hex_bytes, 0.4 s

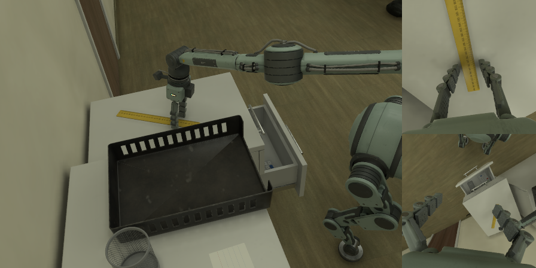R 206 398 1061, 0 100 0, -55 0 -83, 116. L -170 791 926, -16 98 6, 34 0 94, 50. Camera 1099, -8 68 73, 99 12 0

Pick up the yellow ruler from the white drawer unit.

800800800800800800001800800800800800800E96
